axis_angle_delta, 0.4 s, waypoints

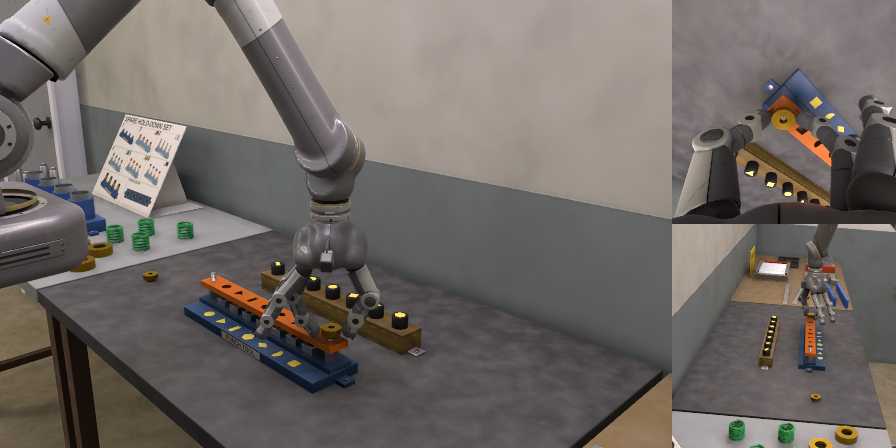R 457 -250 941, 0 0 -100, -64 77 0, 34, tips 0 -30 175, 30 104 172, 0 27 177, -30 105 171. Camera -182 -915 1382, 67 69 -29, 71 -70 0

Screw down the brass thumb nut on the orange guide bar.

position: 0.0 -0.1 0.0; rotation: 0.00 0.00 1.00 39.8; gripper: 3.5; thumb: 0.0 0.0 0.0; index: 0.0 1.9 -1.4; middle: 0.0 0.2 0.1; ring: 0.0 1.8 -1.4
